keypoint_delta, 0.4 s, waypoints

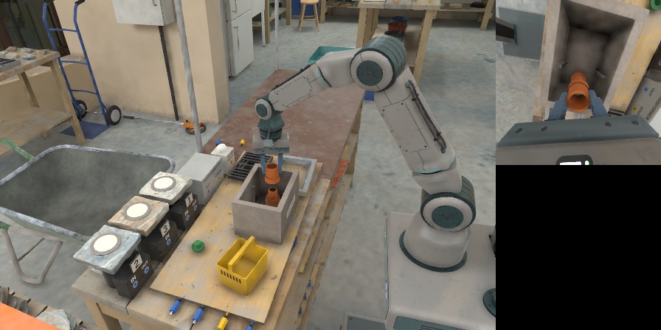R 40 692 972, 1 100 -1, -100 1 4, 40. Base. Camera 867, -3 57 82, 100 6 0

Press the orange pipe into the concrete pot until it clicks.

R501546500489501500509500499 B500500500
